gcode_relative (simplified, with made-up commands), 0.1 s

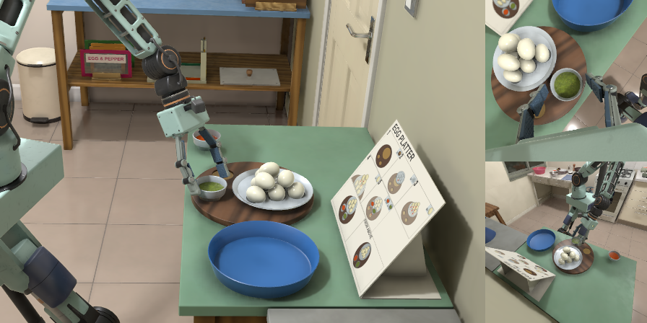R 376 313 58, 47 -18 -86, -36 -93 0, 91. Camera 764 -946 819, -21 85 -48, 96 26 5

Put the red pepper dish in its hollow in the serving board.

G91 G1 X-3.7 Y2.9 Z9.7
